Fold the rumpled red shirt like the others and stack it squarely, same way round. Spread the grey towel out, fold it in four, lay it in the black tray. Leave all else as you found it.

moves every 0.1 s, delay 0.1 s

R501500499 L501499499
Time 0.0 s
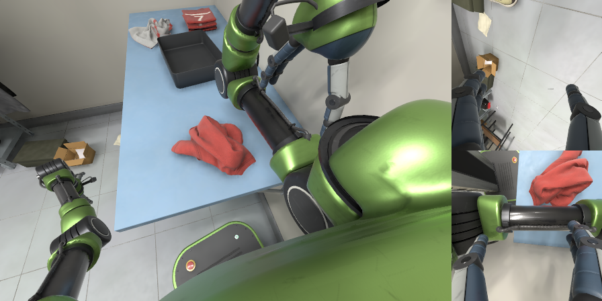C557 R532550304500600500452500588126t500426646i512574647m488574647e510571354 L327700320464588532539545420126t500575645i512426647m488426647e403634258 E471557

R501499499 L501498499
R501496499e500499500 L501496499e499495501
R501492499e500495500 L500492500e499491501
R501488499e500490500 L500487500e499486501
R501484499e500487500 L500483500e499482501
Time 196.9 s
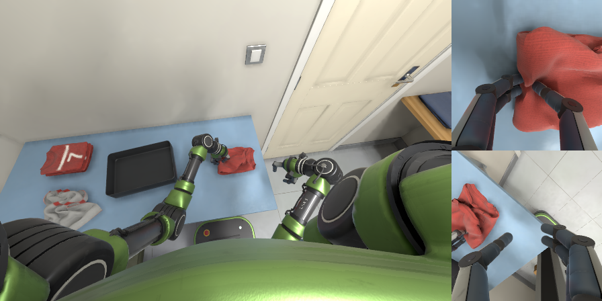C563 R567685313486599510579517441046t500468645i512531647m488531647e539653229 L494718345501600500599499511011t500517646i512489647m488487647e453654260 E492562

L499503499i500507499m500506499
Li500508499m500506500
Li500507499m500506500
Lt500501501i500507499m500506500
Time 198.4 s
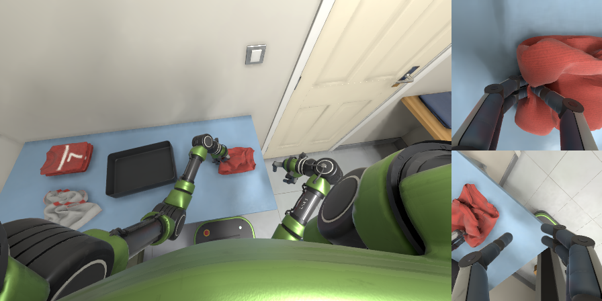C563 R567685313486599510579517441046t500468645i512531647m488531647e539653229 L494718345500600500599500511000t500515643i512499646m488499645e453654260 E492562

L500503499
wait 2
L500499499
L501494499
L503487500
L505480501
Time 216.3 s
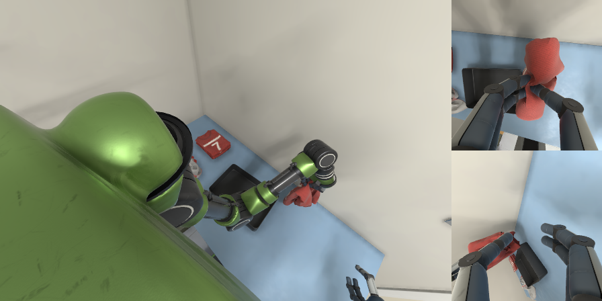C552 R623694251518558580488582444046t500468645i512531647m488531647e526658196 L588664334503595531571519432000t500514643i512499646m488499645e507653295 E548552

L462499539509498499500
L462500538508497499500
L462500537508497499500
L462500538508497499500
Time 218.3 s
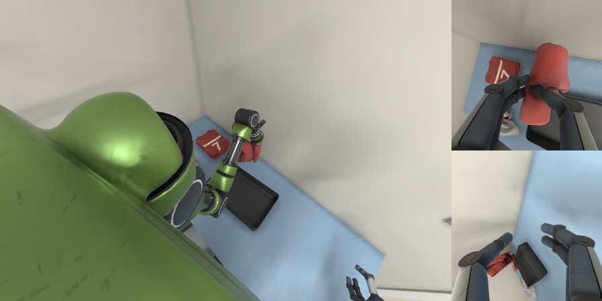C552 R623694251518558580488582444046t500468645i512531647m488531647e527658196 L530664398493582557574543448000t500513643i512499646m488498645e489654309 E548552

L464499538502498505500
L464499539501498505500
L465499540500499506500
L465499540499499507500
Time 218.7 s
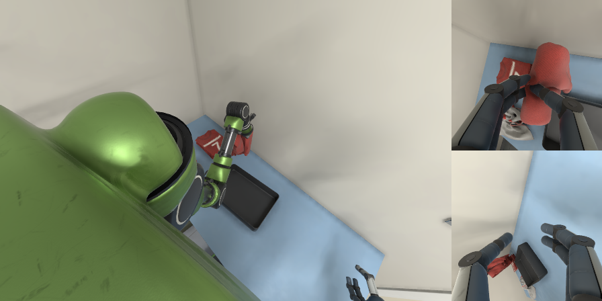C552 R623694251518558580488582444046t500468645i512531647m488531647e527658196 L518665411487581557572547450000t500513643i512499646m488498645e487651317 E548552

L466498540499500507500
L466498540499500507500
L466498540499499507500
L465498539499499507500
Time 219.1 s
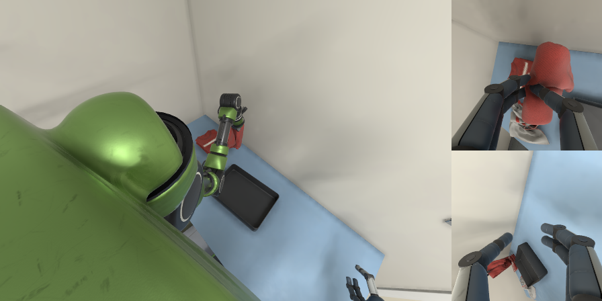C553 R623694251518558580488582444046t500468645i512531647m488531647e527658196 L508665423481581556569552449000t500513643i512499646m488498645e487647325 E548552

L463498537498499507500
L461498535498500508500
L459499532497500508500
L458499531496500509500
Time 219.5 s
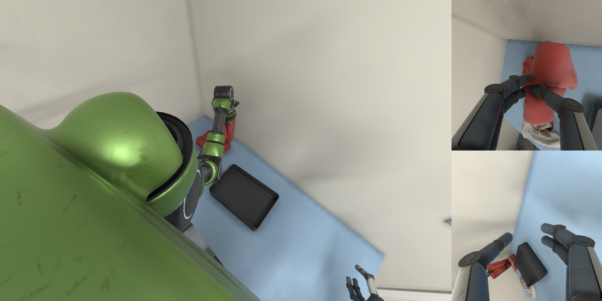C553 R623694251518558580488582444046t500468645i512531647m488531647e527658196 L495665437474580554564556448000t500513643i512499646m488498645e484639337 E548552

L457499529496500509500
L459499528496500508500
L463500525496500508500
L467500522496500507500
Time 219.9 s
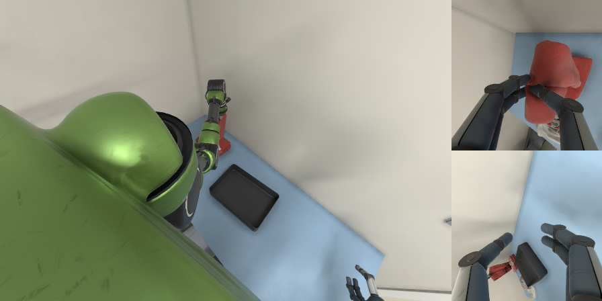C553 R623694251518558580488582444046t500468645i512531647m488531647e527658196 L483665446467580550560559446000t500513643i512499646m488498645e482633344 E548552

L471500518497500506500
L475500515497500505500
L480500512498500504500
L484499509498500503500
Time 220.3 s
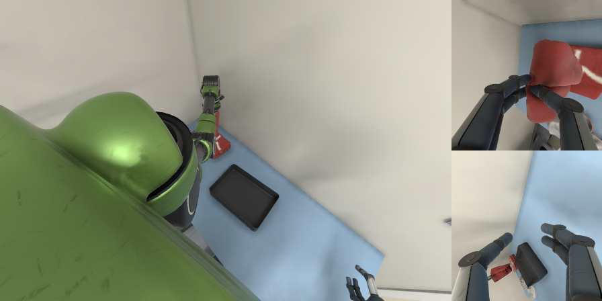C553 R623694251518558580488582444046t500468645i512531647m488531647e527658196 L472666453461579547555561443000t500513643i512499646m488498645e479623352 E548552

L488499506499500503500
L493498503
hold
L499498499
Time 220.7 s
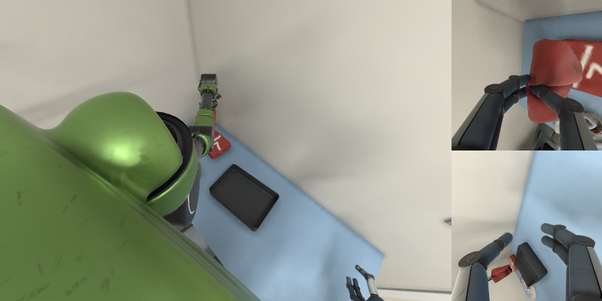C553 R623694251518558580488582444046t500468645i512531647m488531647e527658196 L468666456458579545553562442000t500513643i512499646m488498645e478621354 E548552

hold
hold
hold
hold
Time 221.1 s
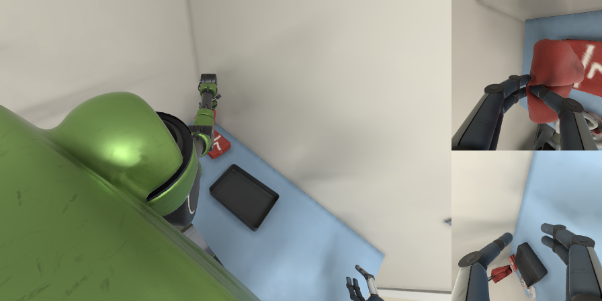C553 R623694251518558580488582444046t500468645i512531647m488531647e527658196 L468666456458579545553562442000t500513643i512499646m488498645e478621354 E548552

hold
hold
L501498497
hold
